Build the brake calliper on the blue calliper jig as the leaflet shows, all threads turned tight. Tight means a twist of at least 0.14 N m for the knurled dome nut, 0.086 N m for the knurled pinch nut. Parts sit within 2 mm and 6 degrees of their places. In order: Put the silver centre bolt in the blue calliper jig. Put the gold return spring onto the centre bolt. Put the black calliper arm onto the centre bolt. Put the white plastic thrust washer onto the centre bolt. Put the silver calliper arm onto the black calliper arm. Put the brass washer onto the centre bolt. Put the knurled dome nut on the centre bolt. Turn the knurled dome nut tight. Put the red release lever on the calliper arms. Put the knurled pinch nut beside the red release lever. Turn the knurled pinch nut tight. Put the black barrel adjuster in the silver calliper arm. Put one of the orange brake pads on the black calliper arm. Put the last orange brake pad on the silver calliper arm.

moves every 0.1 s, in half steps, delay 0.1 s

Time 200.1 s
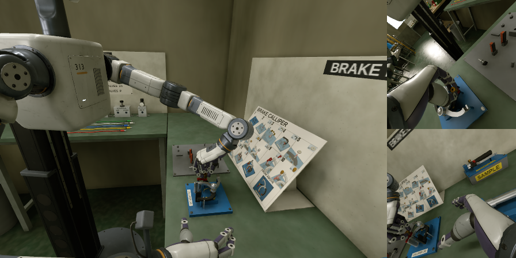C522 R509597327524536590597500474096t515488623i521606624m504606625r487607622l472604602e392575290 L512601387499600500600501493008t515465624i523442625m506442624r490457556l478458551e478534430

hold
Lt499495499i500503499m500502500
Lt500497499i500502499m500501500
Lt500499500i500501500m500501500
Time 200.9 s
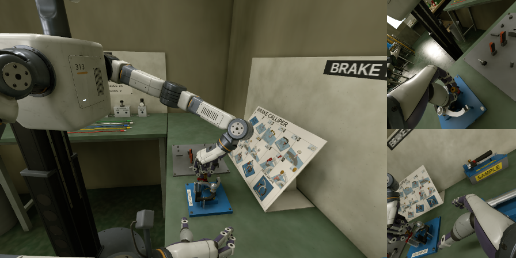C522 R509597327524536590597500474096t515488623i521606624m504606625r487607622l472604602e392575290 L513601387499600501600501493013t515467624i524440625m506440625r490457556l478458551e478534430

Lt500501500i500498500m500499500r500502502l500501501
Lt500501500m500499500r500502506l501502505
L500500500500484500500m500499500r500500505l500501503
L500502500500442500500i500499500m500499500r500500503l501502505e518510573
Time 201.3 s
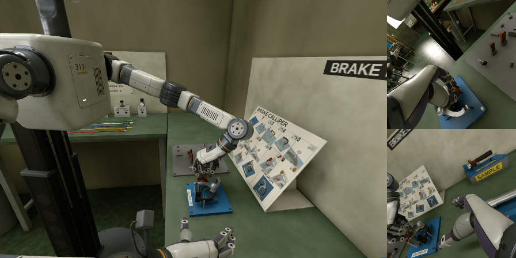C522 R509597327524536590597500474096t515488623i521606624m504606625r487607622l472604602e392575290 L513601387499600501600501493018t515470624i524437625m506437625r490459560l478460554e478534430

L500502504500406500500r500500502l500500503
L500500506500386500500r500500502
L500498504498384500500r500500502l500500502e499532652
L498498502498382500500r500500502
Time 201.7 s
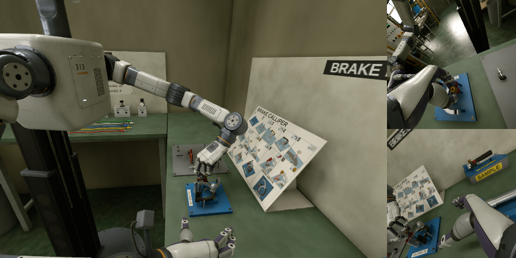C522 R509597327524536590597500474096t515488623i521606624m504606625r487607622l472604602e392575290 L513601387500600501585500553019t515470624i524436625m506436625r490459563l478460557e481538449

L498498502498384500500r500500502
L496500500498390500500r500500502l501500501e477508611
L498500500498396498500
L498498500498404498500r500501501l501501501
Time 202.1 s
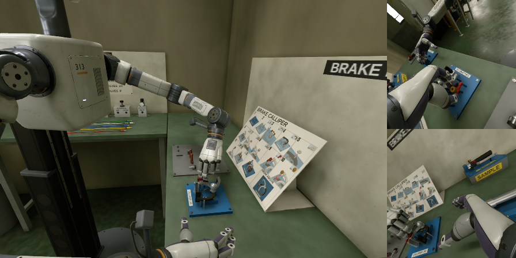C522 R509597327524536590597500474096t515488623i521606624m504606625r487607622l472604602e392575290 L512601387499600501524499597019t515470624i524436625m506436625r490459565l478460559e478542475

L498500500498410500500r500501501e481508551
L496500498500412500500e470546528
L496502496500406500500e454588505
L500498498500400498500e453592485
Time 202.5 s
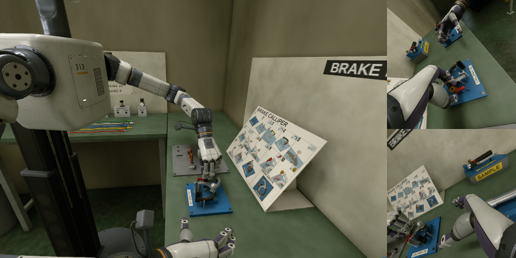C522 R509597327524536590597500474096t515488623i521606624m504606625r487607622l472604602e392575290 L512601387499600501463499593019t515470624i524436625m506436625r490460566l479461560e474544485

L500500500500392498500
L500500498502386498500
L500500496502382498500
L500500496502384500500t500496500i500504500m500504500
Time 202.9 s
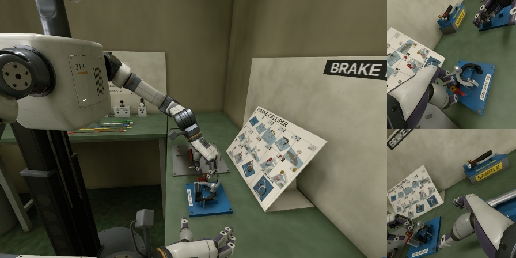C522 R509597327524536590597500474096t515488623i521606624m504606625r487607622l472604602e392575290 L512601387499600500410499543019t515470624i524436625m506436625r490460566l479461560e466560480

L500500498502382500500e490534391
L498500498504392500500t500496500i500504500m500504500
L498500498504428498500t500496500i500505500m500504500
L498502498504476500500t500501500i500501500m500504500
